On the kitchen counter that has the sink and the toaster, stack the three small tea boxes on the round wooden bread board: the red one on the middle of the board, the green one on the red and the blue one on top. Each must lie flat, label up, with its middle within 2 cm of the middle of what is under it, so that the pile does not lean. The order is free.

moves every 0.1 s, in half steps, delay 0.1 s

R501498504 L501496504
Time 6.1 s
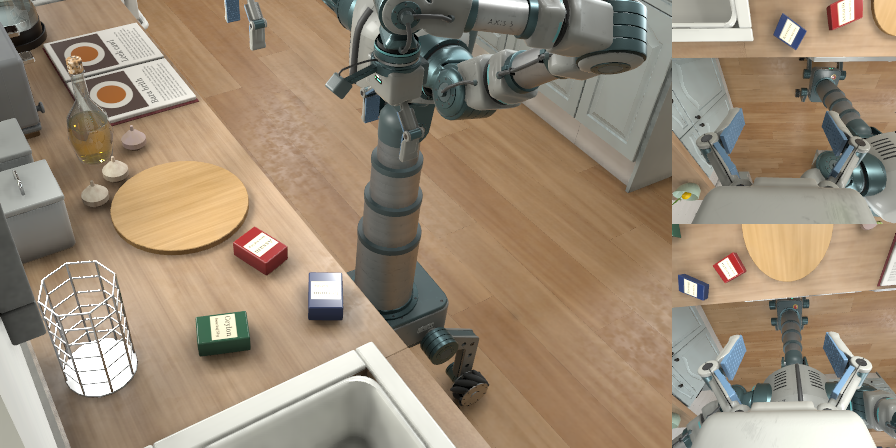C543 R464665546500600501452499588096e456626624 L523669478499600500452500588096e600631493

B500503500
B500511501
B500523502
B500535503
B500546504
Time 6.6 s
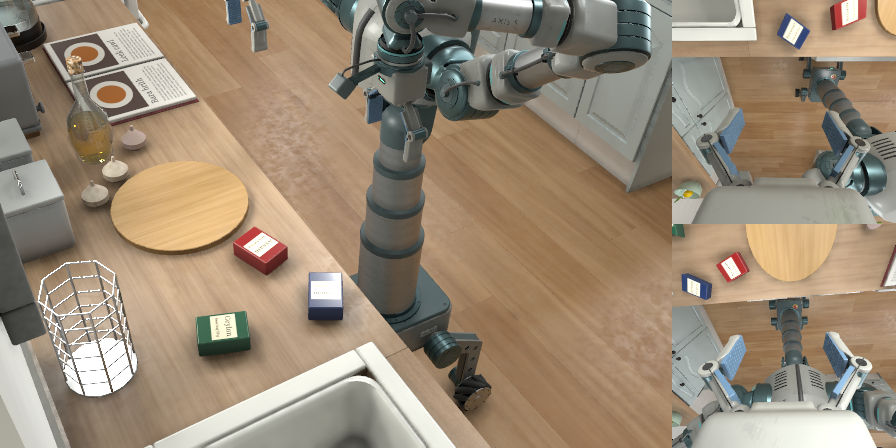C543 R466665542501600500452500588096e458626619 L525668475500600499452501588096e602632489

R515498480 B499554505
B499560506
B499564506
L504498501 B500565506
B500565506
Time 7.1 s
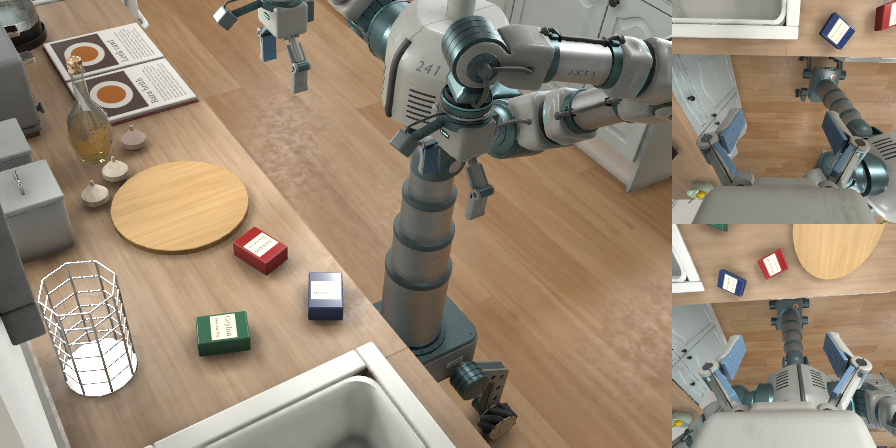C543 R484665510500600501450499587096e473626590 L545669444499600500450500587096e620633464

B499563506
B499559506
B500553506
B500546505
B499537503
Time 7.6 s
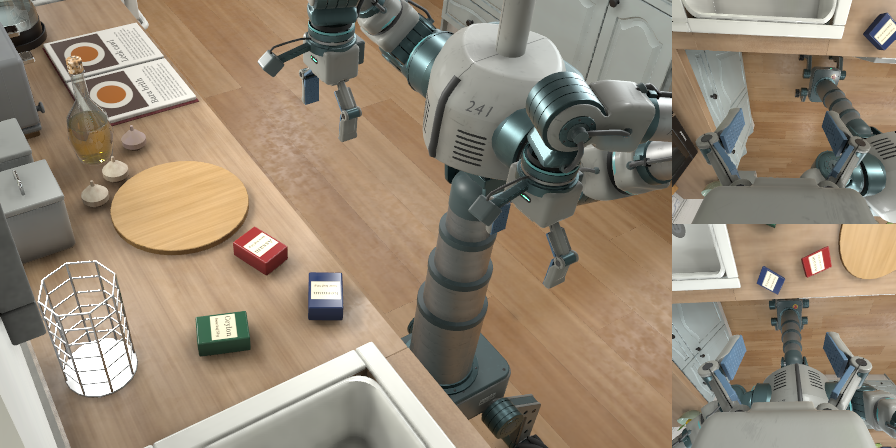C543 R502665481500600501448499585096e488626562 L564669416499600500448499585096e638631437

B500526502
B500514502
hold
hold
hold
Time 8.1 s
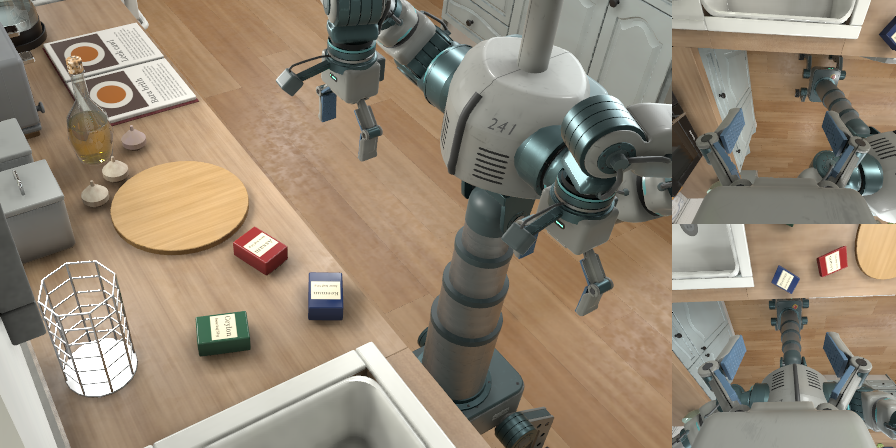C543 R507665472500600501448499585096e493626553 L570669408499600500447500585096e645630428

hold
hold
hold
hold
hold
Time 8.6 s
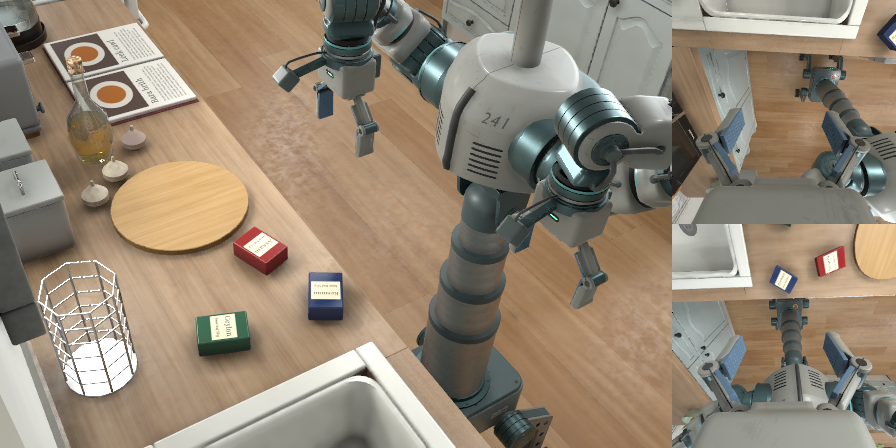C543 R507665473500600501448499585096e494626551 L569669409499600500447500585096e645631428

hold
hold
R495504509498504499500 L500496506 B500500500
R492514512498508499500
R488524513498514499500
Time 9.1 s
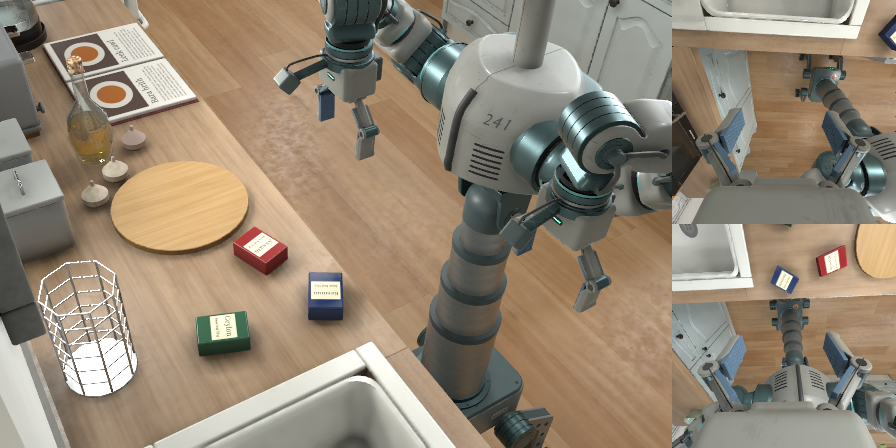C543 R506666473500600500449500586096e494626551 L570669408499600500447500585096e645632427

R483532514500518500500
R475542519500524500500
R469552524500530500500 L499496504
R466562529500534500500e480510525
R466566529500536500500e481510526
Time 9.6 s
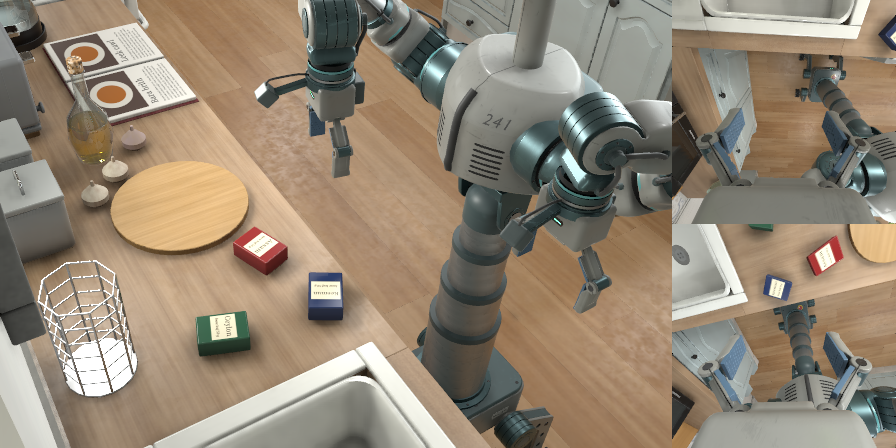C543 R500678477500600500469500595096e489629556 L570669408499600500447500585096e646632427

R464566528498536499500e480514523
R464568528500536500500
R463568530500538500500
R464566528500538500500
R464566528500536500500e483514514
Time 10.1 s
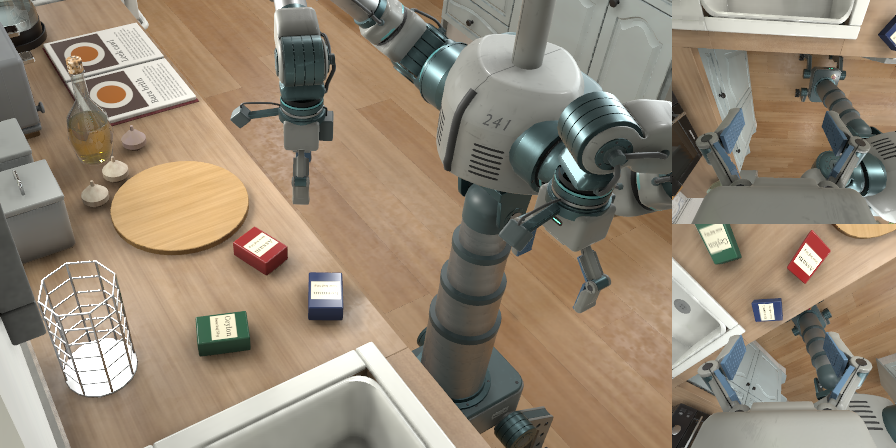C543 R490698485501600500504500600096e483632564 L570669408499600500447500585096e645632427

R464566528499536502500
R464566528499536502500
R463568530500536500500
R463568530500536500500
R464568528499536502500
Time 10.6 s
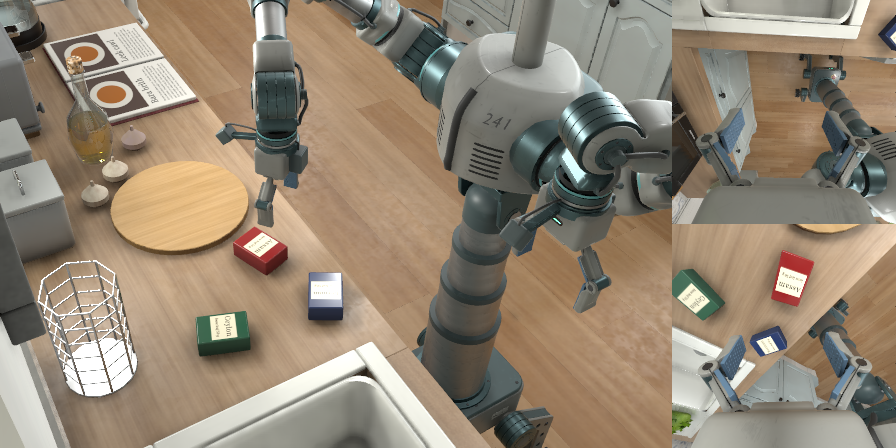C543 R480717492501600500537500593096e478637568 L570669408499600500447500585096e646632427

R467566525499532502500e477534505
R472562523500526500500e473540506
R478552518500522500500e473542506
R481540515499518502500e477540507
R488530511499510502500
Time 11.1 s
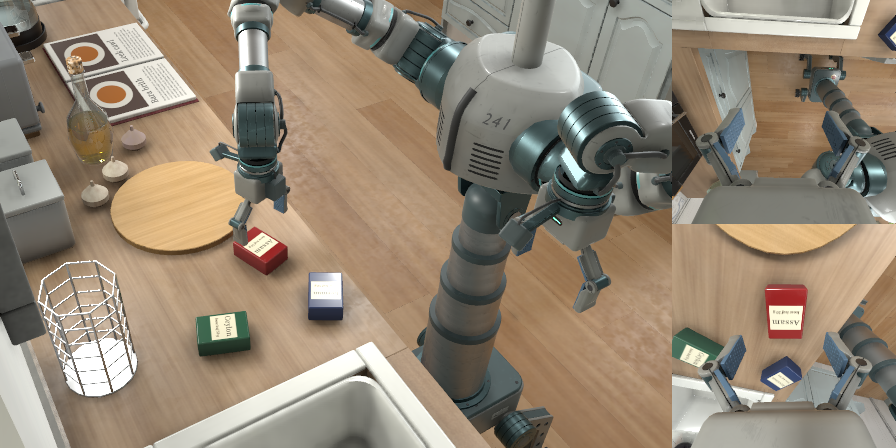C543 R472734497500600500560500580096e472646571 L569669408499600500447500585096e646632427

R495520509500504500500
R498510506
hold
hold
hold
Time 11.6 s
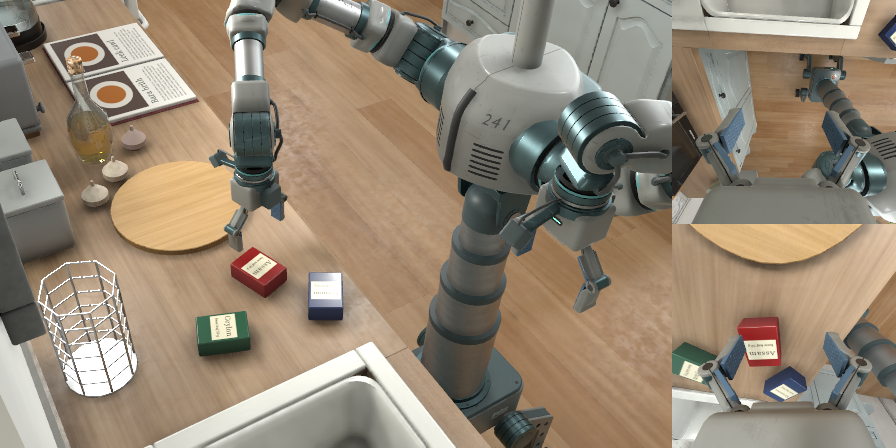C543 R471738498500600500563499578096e470650571 L570669408499600500447500585096e646632427

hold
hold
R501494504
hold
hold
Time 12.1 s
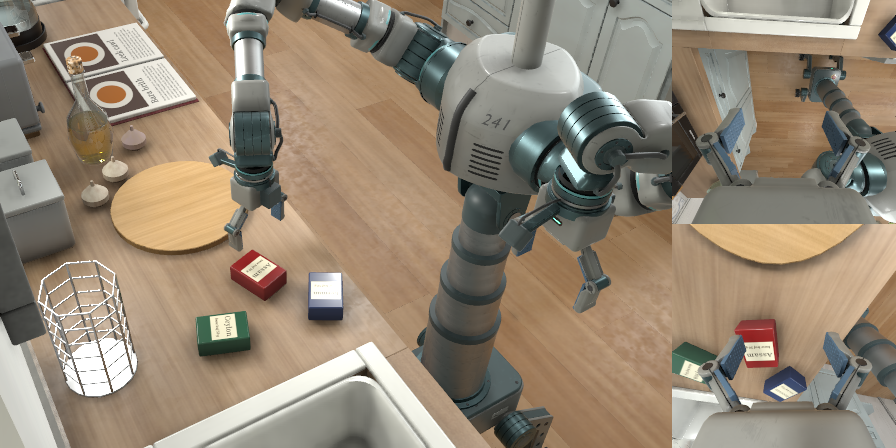C543 R471738498500600500563500578096e470650571 L570669408499600500447500585096e646632427

hold
R503494490
R503492476497500501500
R504496468
R503500463
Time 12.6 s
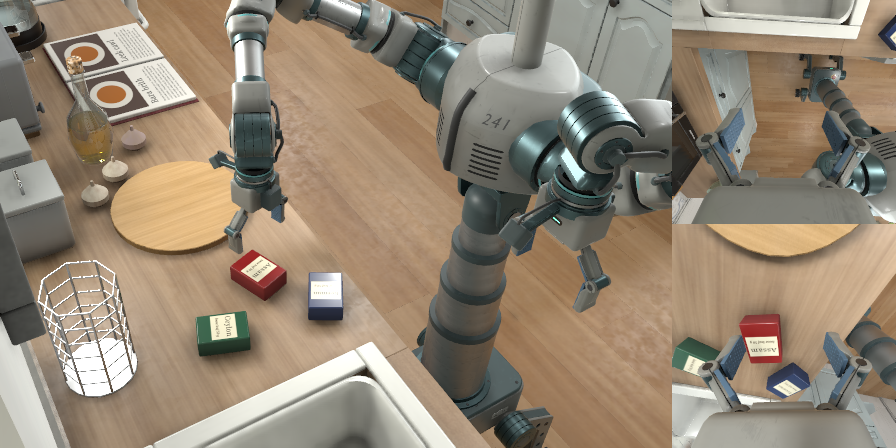C543 R471737494500600500563501578096e470650569 L570669408499600500447500585096e646632427

R504500461
R504496461
R504498468
R503502478
R501502490
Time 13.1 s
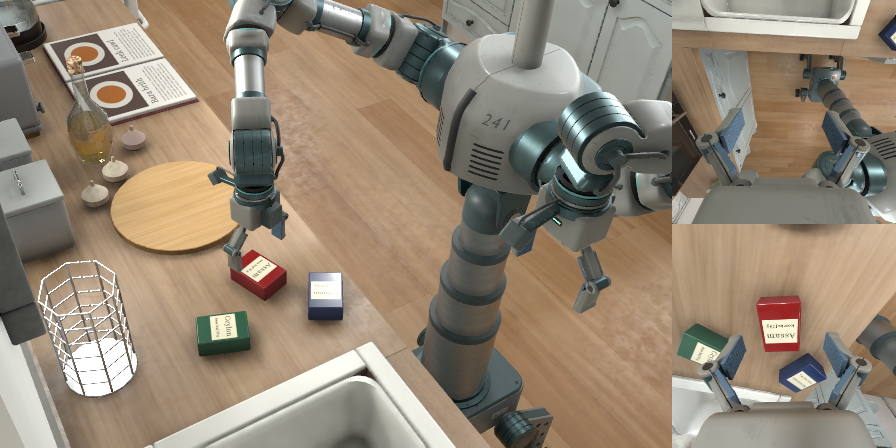C543 R472738484500600500563500578096e471652560 L570669408499600500447500585096e646632427

hold
hold
hold
hold
R499518504
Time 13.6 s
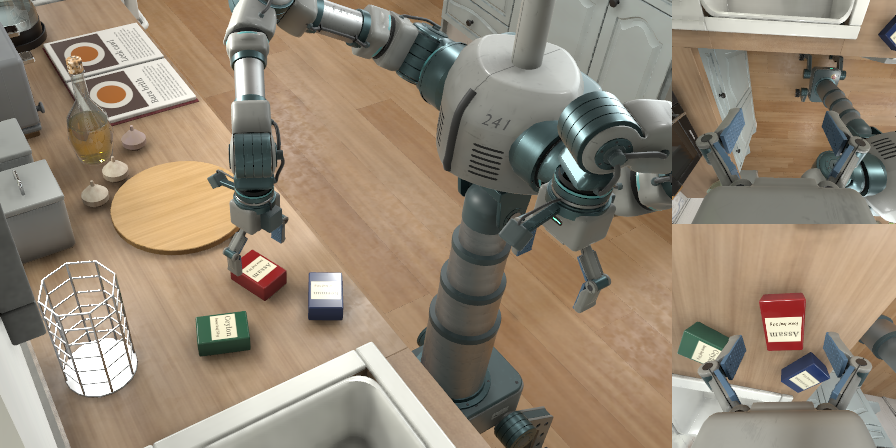C543 R472738483500600499563501578096e471653558 L570669408499600500447500585096e646632427

R499538504501500498500
R499546504e495520482
R499542502e497518482
R501534503
R501524504
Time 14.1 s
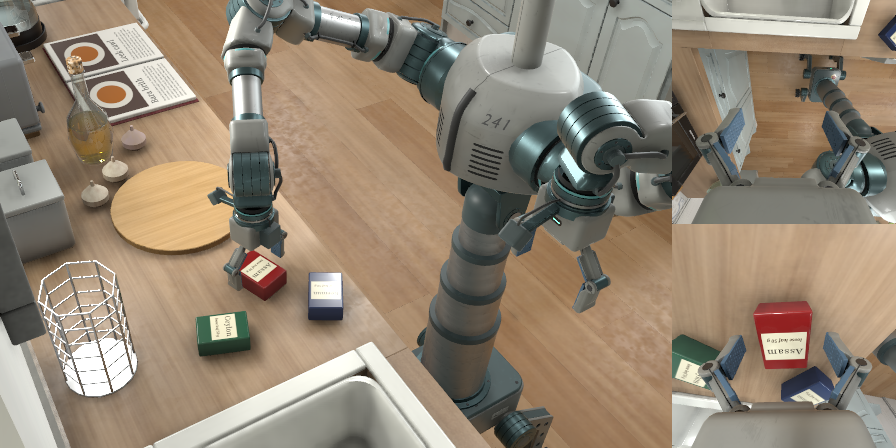C543 R471748483501600500563499578096e470656556 L569669408499600500447500585096e646632427

R501508503
R501500503
hold
R501498503500500500461
hold
hold
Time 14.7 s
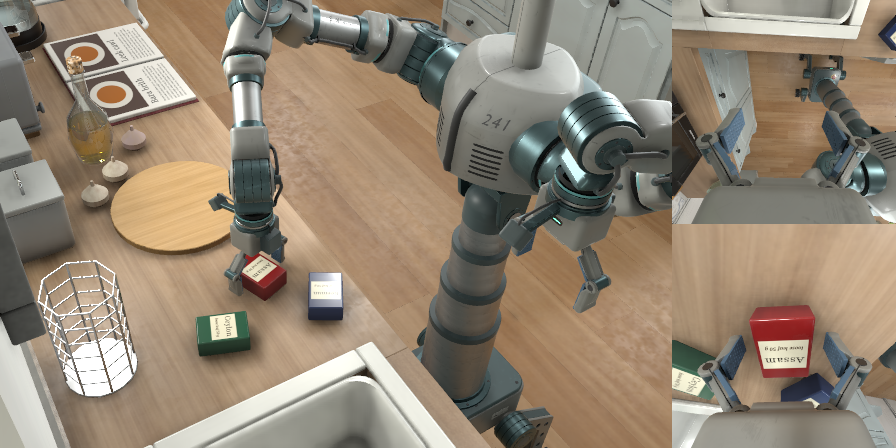C543 R471751483501600500563500578096e469658555 L570669408499600500447500585096e646632427

hold
hold
hold
R501494503
R501486504
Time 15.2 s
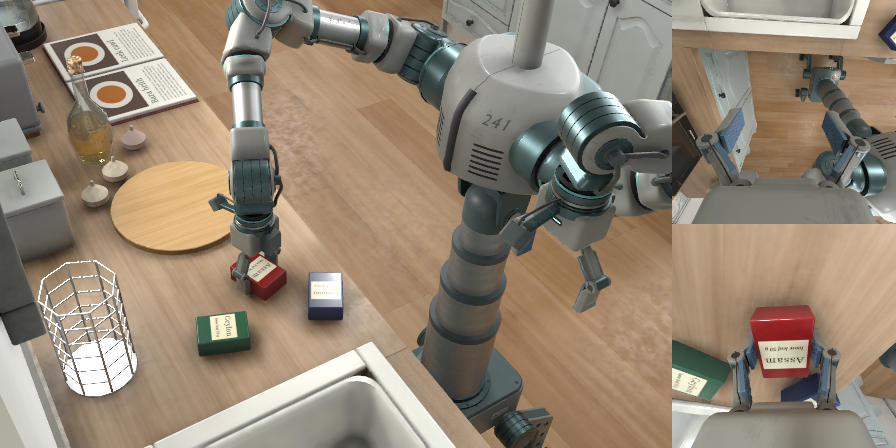C543 R471751483501600500563500578059e469658555 L570669408499600500447500585096e646632427

R498476506
R493468510
R486464519
R478462531
R468462540
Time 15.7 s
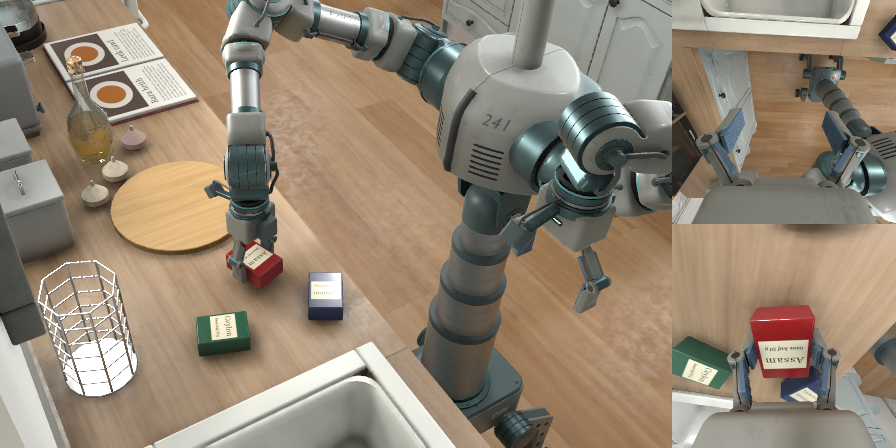C543 R469744486501600500563500578059e469656558 L570669408499600500447500585096e646632427

R456466553
R449474563
R442484572e485518567
R437492574e487526569
R434496576e493520563
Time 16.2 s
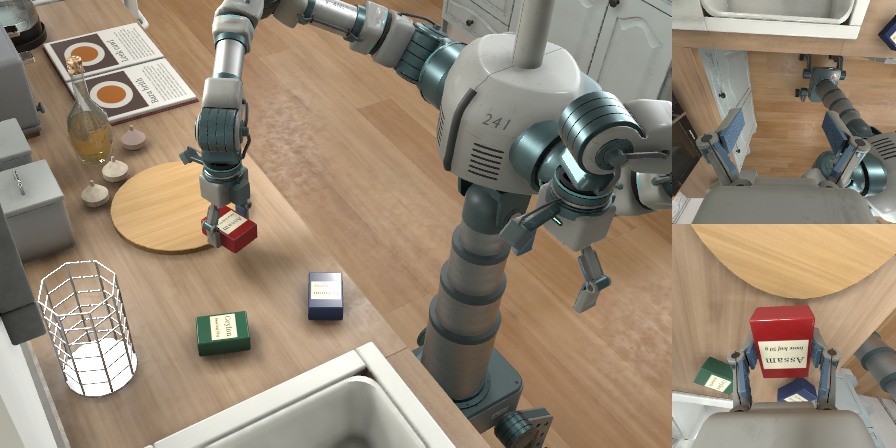C543 R456737501501600500563500578059e467656575 L570669408499600500447500585096e646632427

R436498576e493530563
R436496576e493536563
R436500576
R443506568
R452512558
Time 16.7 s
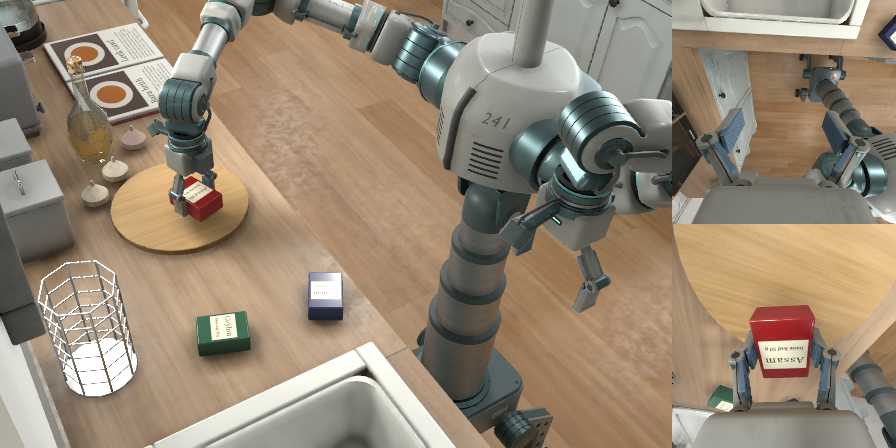C543 R438738521501600499563500578059e466663593 L569669408499600500447500585096e646632427

R460510548
R469508538
R481510528
R489510515
R496504507
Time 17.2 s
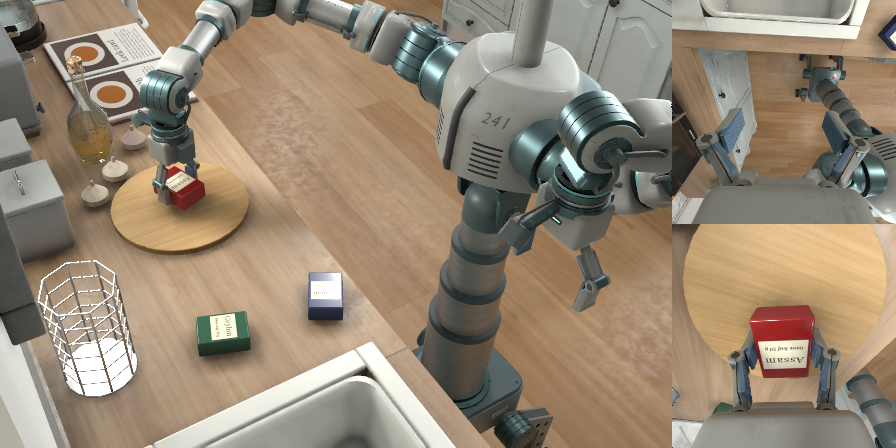C543 R429742531501600500563500578059e466668600 L569669408499600500447500585096e646632427

hold
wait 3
R502498501
R503498499
hold
hold
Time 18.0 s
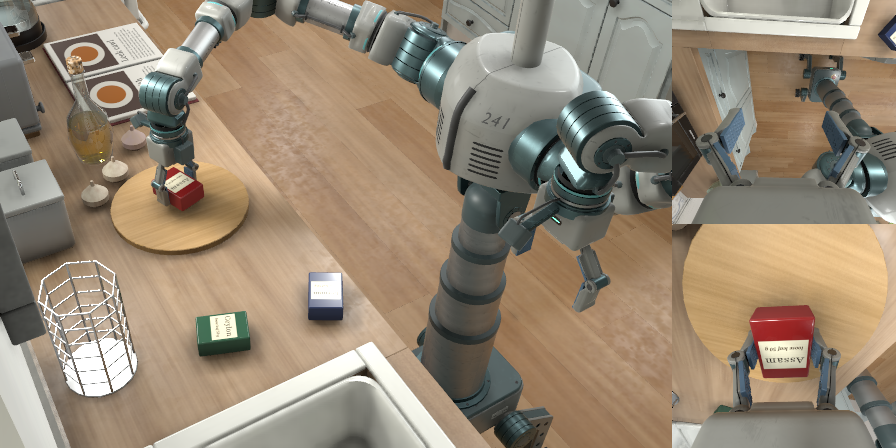C543 R429742531501600500563500578059e466668600 L569669408499600500447500585096e646632427

hold
R503508503499500502500
R505520504e495524503
R503524503
R503518503
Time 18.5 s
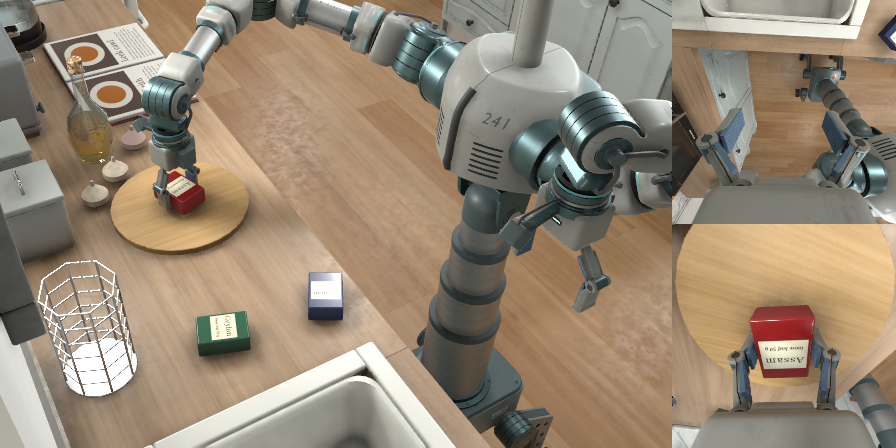C543 R429745531500600500563500578059e466670600 L569669408499600500447500585096e646632427

R502506501
hold
R502500501500500500497
hold
hold
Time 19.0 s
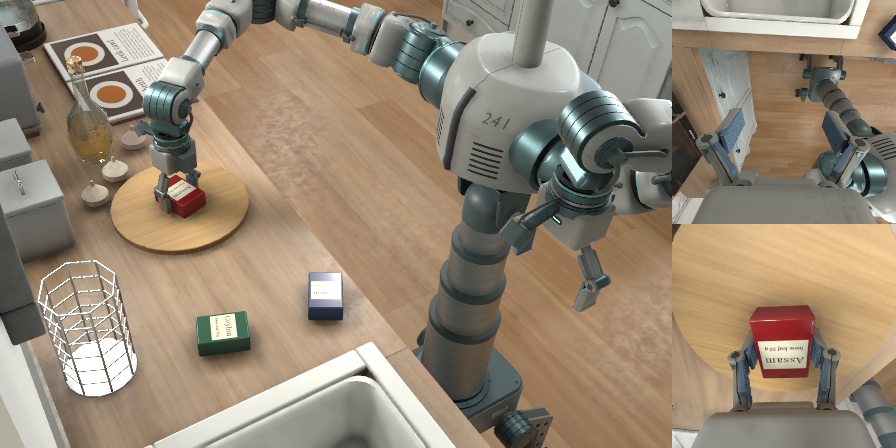C543 R429747531500600500563500578059e465672600 L570669408499600500447500585096e646632427

hold
hold
R501498503
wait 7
R501498503500500500517
hold
hold
R502496501
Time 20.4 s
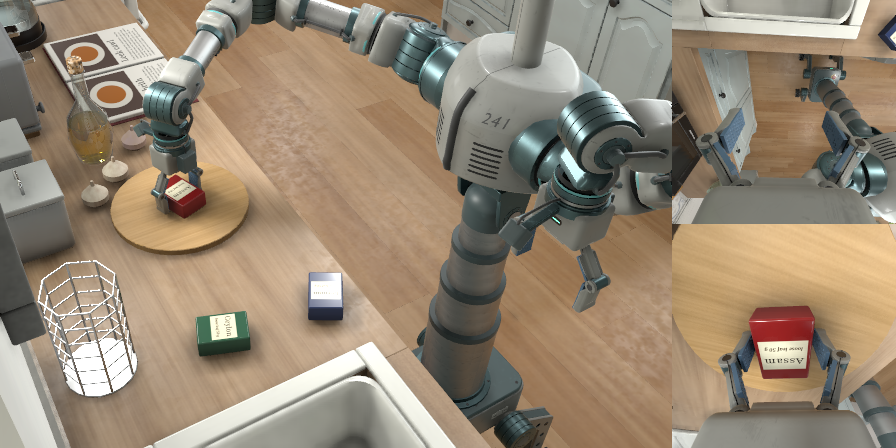C543 R429747531500600500563500578072e465672600 L569669408499600500447500585096e646632427

R502494501500500500520
R502482501
R503472497
R507466485502496501500
R513466471502490501500
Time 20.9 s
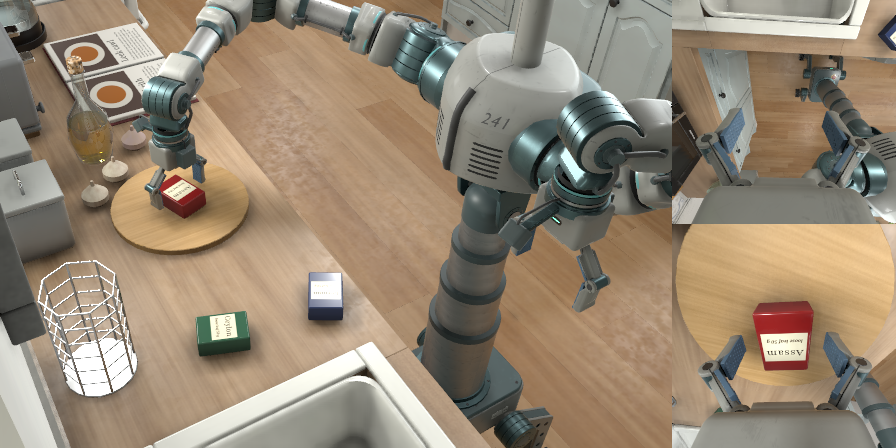C543 R429744531500600500562500578096e465671601 L569669408499600500447500585096e646632427

R518464455500486500500
R522462442500482500500
R528468425500476500500
R534478412500472500500e493486422
R538488401500470500500e496488413
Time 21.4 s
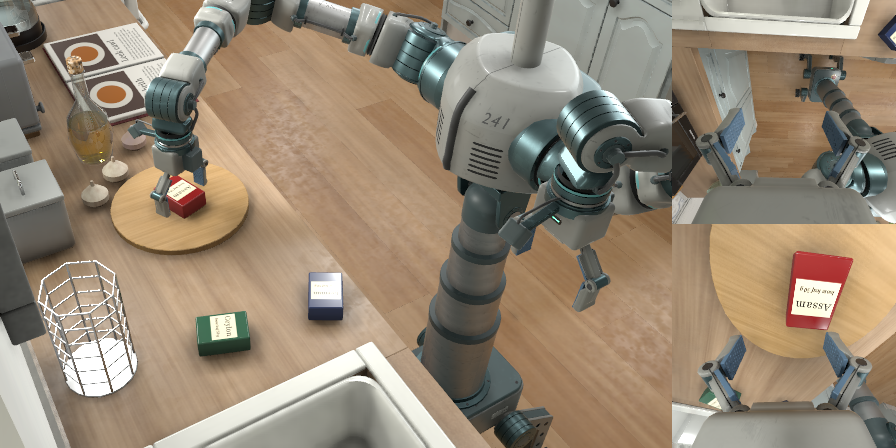C543 R434736517500600501550500586096e464667590 L569669408499600500447500585096e646632427

R539494397500468500500
R541498396498466499500
R541498396497466501500
R539496395499468502500
R539496397500468500500
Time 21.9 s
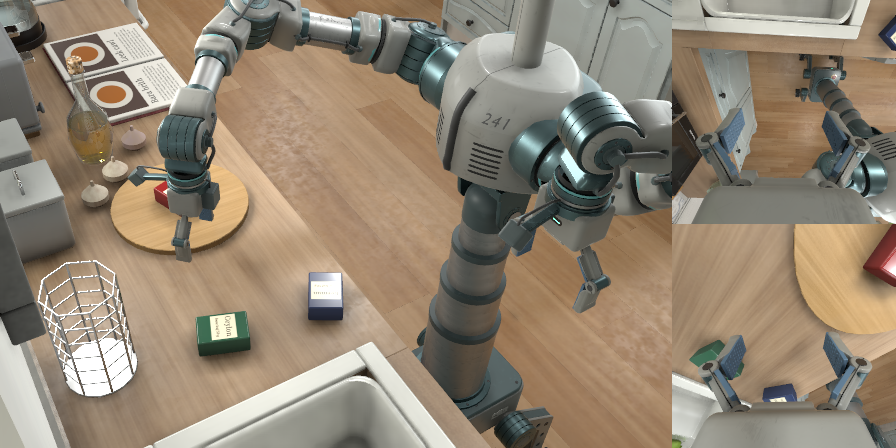C543 R445735486500600501519499598096e464666566 L569669408499600500447500585096e646632427

R539498397498468499500e526516397
R538500399497468501500e534516400
R535504408497472501500e536522405
R530508419497476501500e538526411
R524508436497482501500
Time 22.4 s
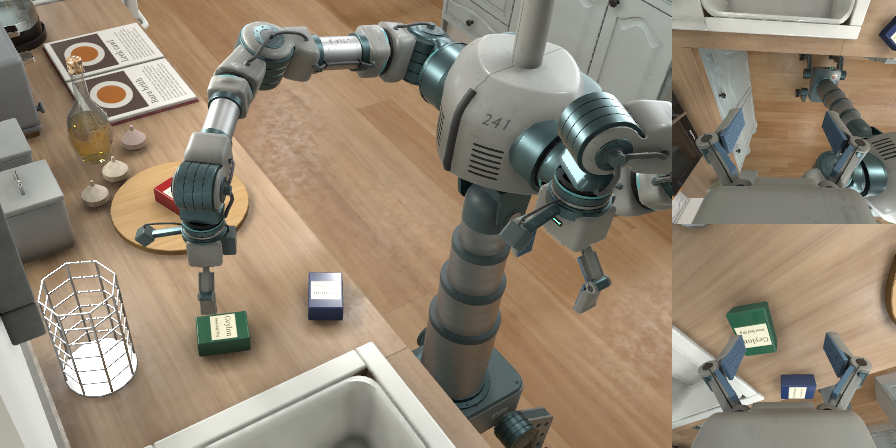C543 R455735459500600501491499600096e472670539 L570669408499600500447500585096e646632427

R518506451497486501500
R512506468499490502500
R507508483
R504504495
R499500502498500499500
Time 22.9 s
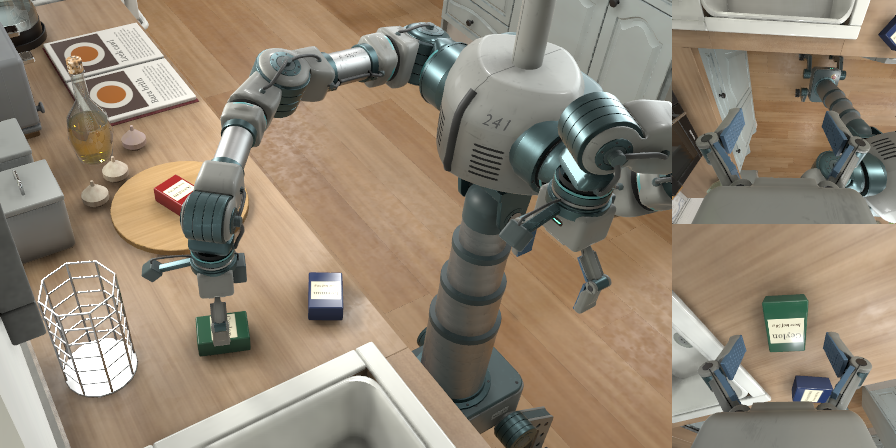C543 R459738448499600501481499598096e479675525 L570669408499600500447500585096e646632427

hold
R501496504
hold
hold
R500496506
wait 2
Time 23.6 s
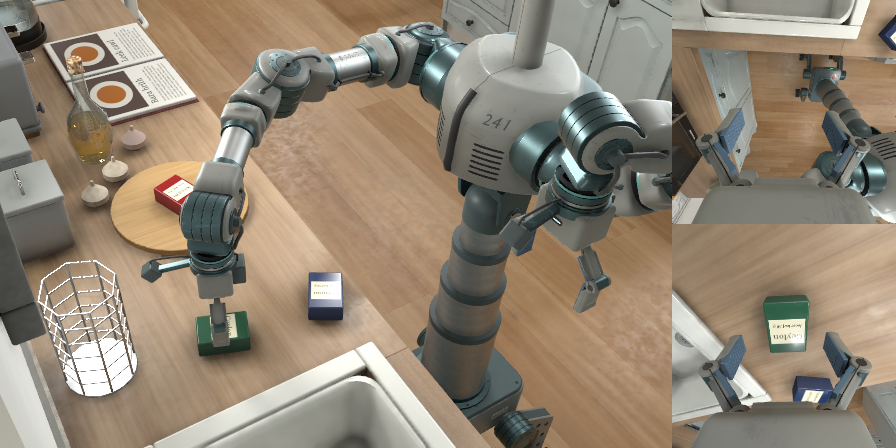C543 R459738448500600501481499598096e479675525 L570669408499600500447500585096e646632427

hold
R502516507
R503536509
R501546509498498499500
R500542506
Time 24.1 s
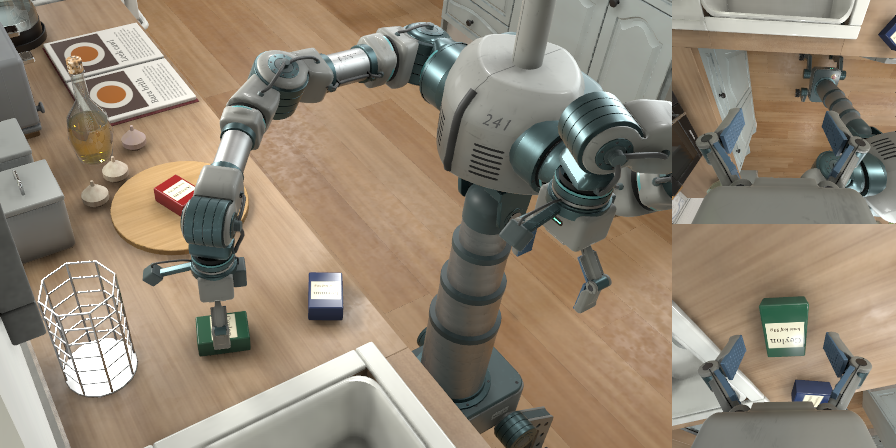C543 R459742448500600501481499598096e478677526 L570669408499600500447500585096e646632427

R503532505
R503520505
R501510504
hold
hold
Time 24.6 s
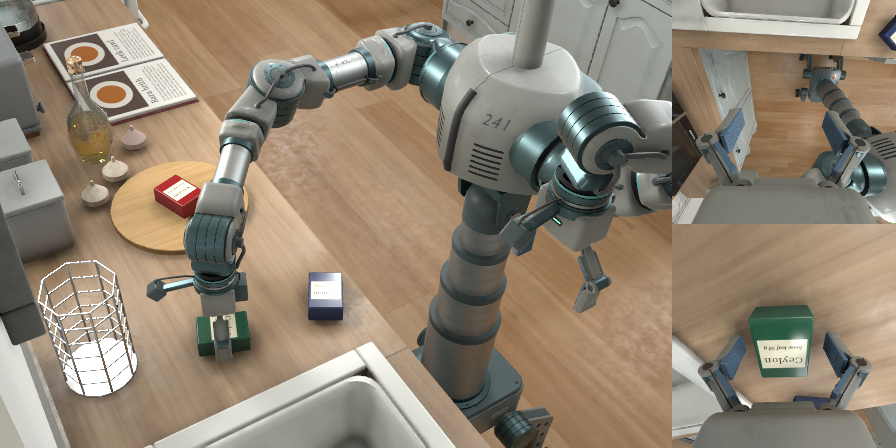C543 R459751449500600500480500598096e477681527 L570669408499600500447500585096e646632427

R503496503500500500461
hold
hold
hold
hold
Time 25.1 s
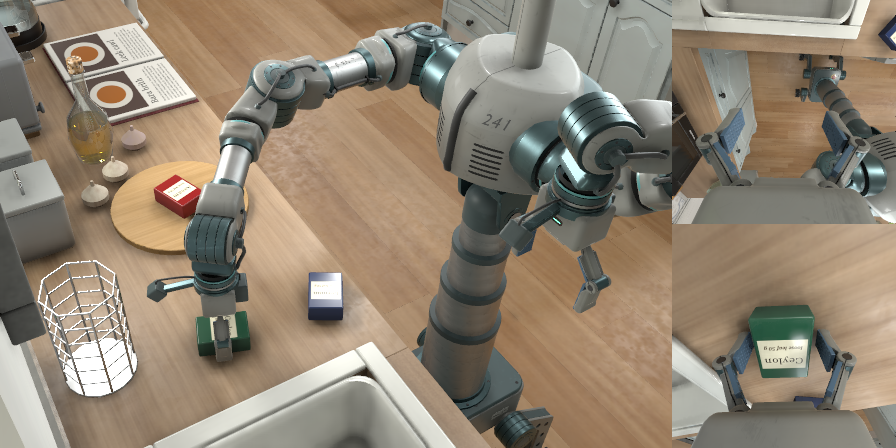C543 R459751449500600500480500598071e477681527 L570669408499600500447500585096e646632427

hold
R501494504
R501484504
R500474506500502500500
R496466518500506500500
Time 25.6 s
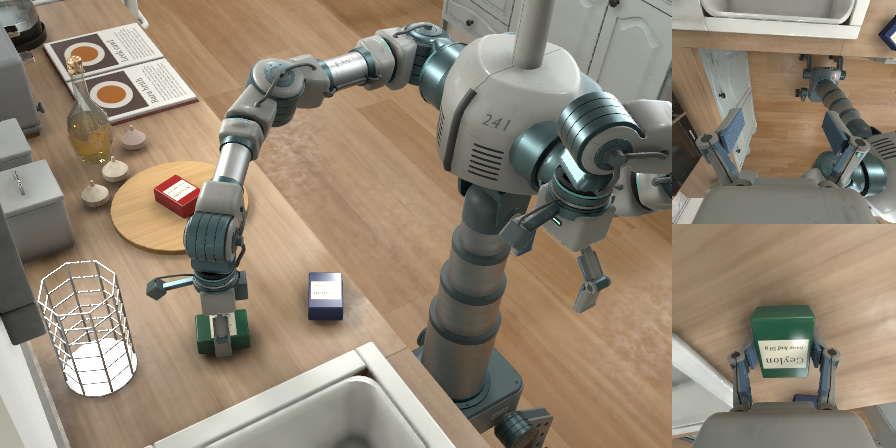C543 R459750449500600500480500598059e477681527 L569669408499600500447500585096e646632427

R490460531500512500500
R485456548500516500500
R481456559500518500500
R473458578500524500500
R469464593500530500500e471464579
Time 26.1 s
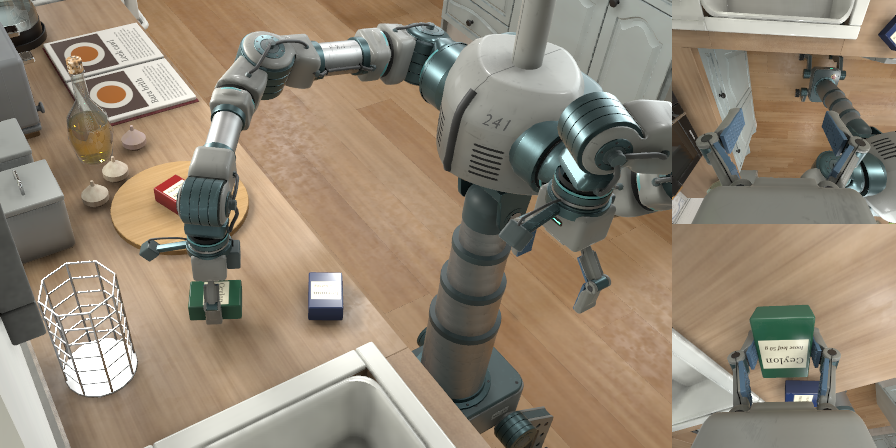C543 R455739460499600500494500600059e472673536 L570669408499600500447500585096e646632427

R463474604500532500500e472470588
R462482608501532498500e476482591
R461486609501532498500e481486593
R461486611501532498500e486488590
R461486611501532498500e492490592
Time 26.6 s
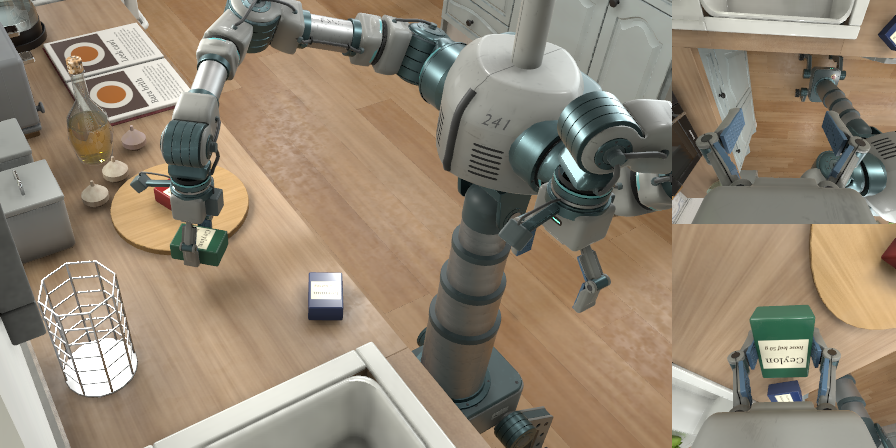C543 R445734487500600500523501597059e465666562 L569669408499600500447500585096e646632427

R461486609500532500500
R463484610502532501500
R464488608503532499500
R465496598501528498500
R469504587500524500500
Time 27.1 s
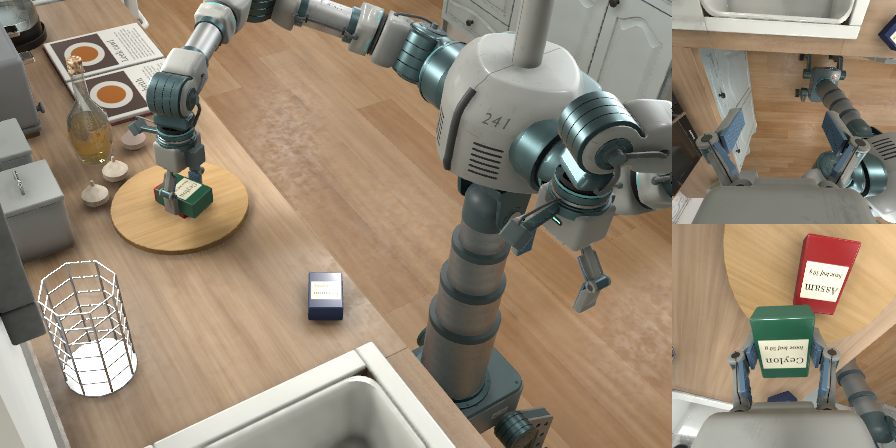C543 R435731515500600499551500586059e464664588 L570669408499600500447500585096e646632427

R475504572502518501500e510502547
R482502557502514501500
R488504538500510500500
R493508523
R498506512502502501500
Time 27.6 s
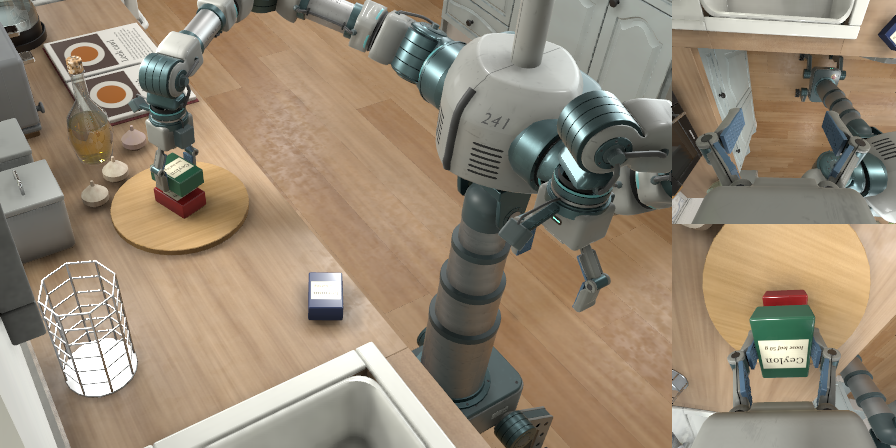C543 R429733531500600499562501578059e467666601 L569669408499600500447500585096e646632427

hold
hold
R502496501
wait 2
R502498501
R503498499
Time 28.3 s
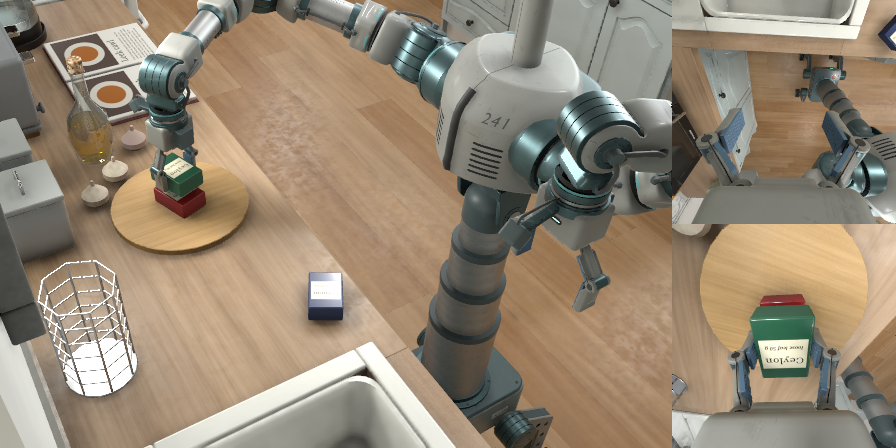C543 R429734531500600500563500578059e467667602 L569669408499600500447500585096e646632427

hold
hold
hold
R502510501498500499500
R502522501
R501522503
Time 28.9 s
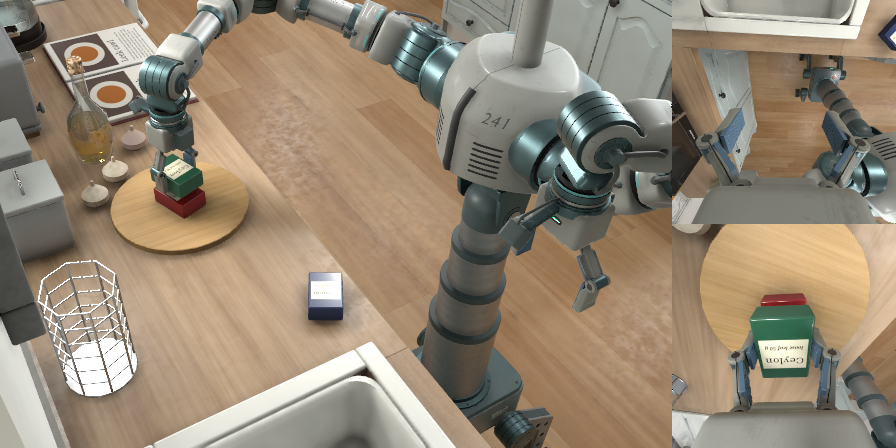C543 R429734531500600500563500578059e467667601 L569669408499600500447500585096e646632427

R501516503
hold
hold
R501500503500500500497
hold
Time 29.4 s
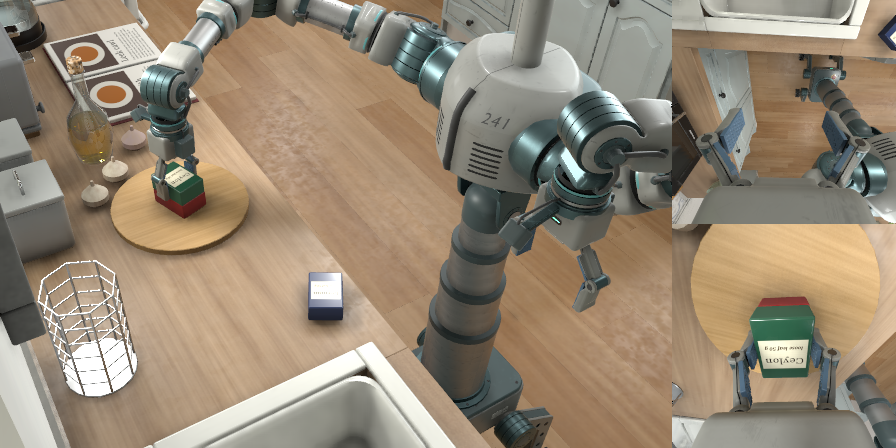C543 R429739531500600499563500578059e466669601 L569669408499600500447500585096e646632427

hold
hold
R502500501500500500516
hold
hold
hold
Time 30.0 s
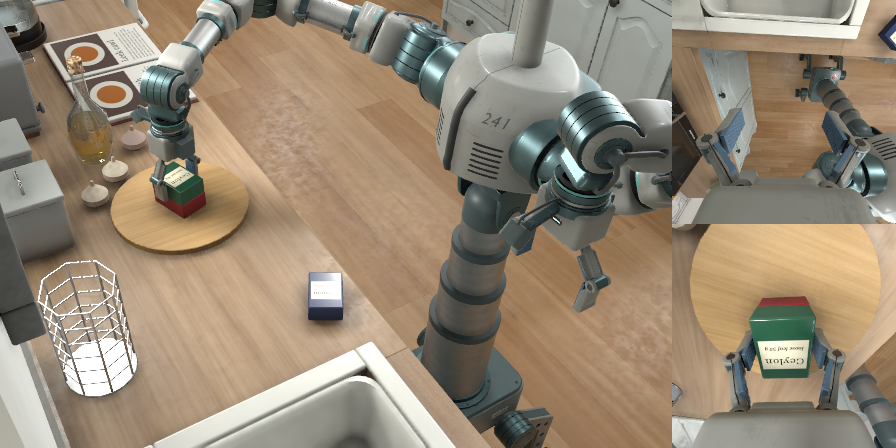C543 R429739531500600500563500578074e466669601 L569669408499600500447500585096e646632427

R503490503500500500521
R503478503501500498500
R508468496501502498500
R516466488500506500500
R527466479500510500500
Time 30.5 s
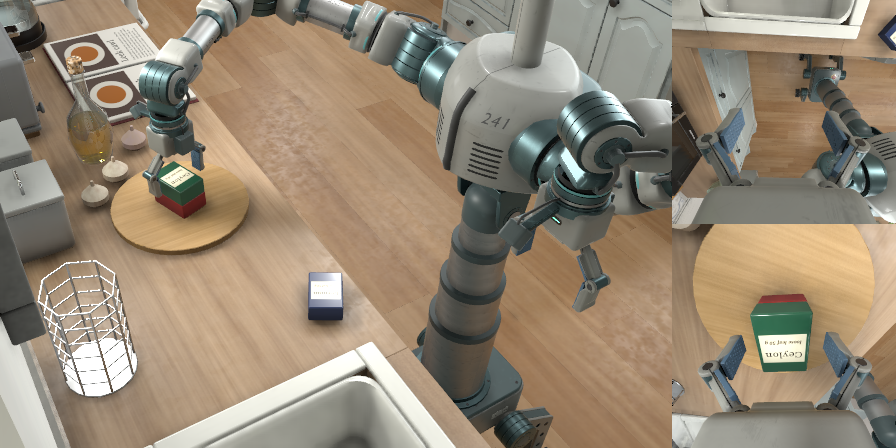C543 R430736531501600500563499578096e466668601 L569669408499600500447500585096e646632427

R539466470500512500500
R551470459500518500500e500476473
R562478448500522500500e501472465
R574488439500526500500
R582498434500528500500
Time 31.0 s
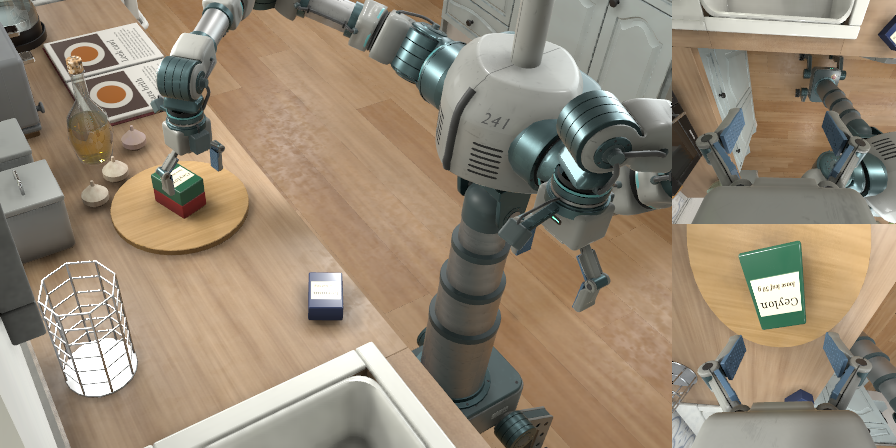C543 R441728521500600500573500568096e467662596 L569669408499600500447500585096e646632427

R584504432500528500500
R584506432498528499500e499482437
R582506432499530497500e503480432
R582506434499530497500e504484426
R582506434498528499500e508486421
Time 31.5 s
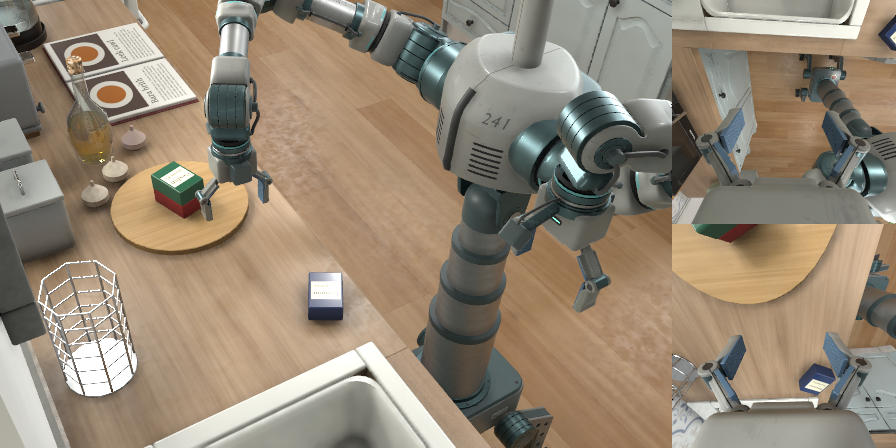C543 R463730503500600501589500546096e467656580 L569669408499600500447500585096e646632427

R584506432498528499500e513484420
R584506434498530499500e518486417
R582506434498530499500e522490417
R577508436498526499500e524496417
R570514444498522499500e524500424
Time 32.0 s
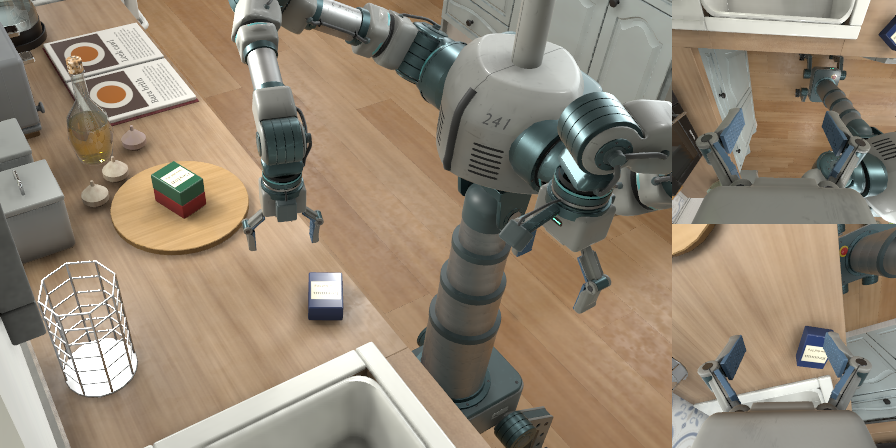C543 R485732484500600501598500520096e471652558 L570669408499600500447500585096e646632427

R561516454498520499500e523504434
R549512463498516499500e521504446
R536508473498510499500e517504459
R524510484498506499500
R513508493
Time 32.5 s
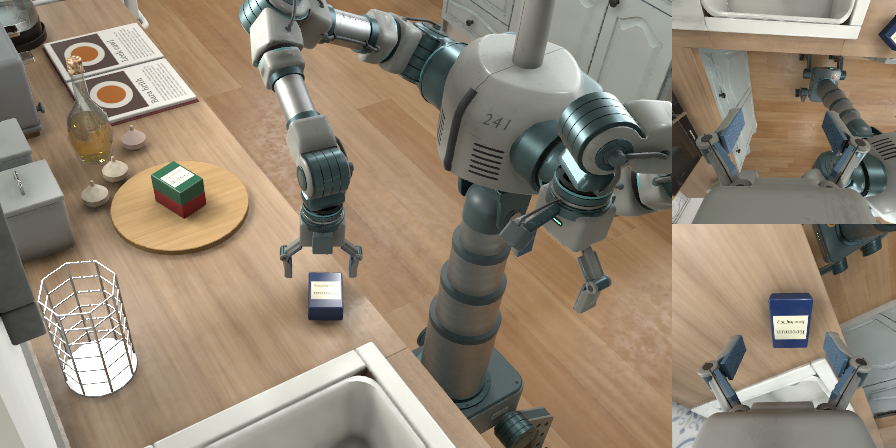C543 R500736471500600501600500504096e477651542 L570669408499600500447500585096e646631427

hold
hold
hold
R501498503
R501502503
